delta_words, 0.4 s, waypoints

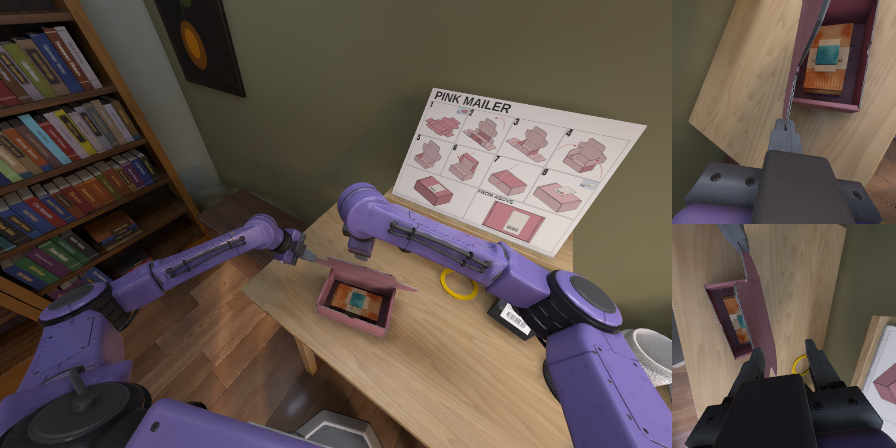R 75 450 372, 14 91 40, 30 -42 86, 59. L -80 602 442, 54 82 21, -30 42 -86, 2. Base. Camera 767, 0 71 70, 100 0 0

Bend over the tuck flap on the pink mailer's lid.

R right 3 down 36 away 15 tipnear 1 cw 1 L right 0 tipaway 0 close 2 B500500500
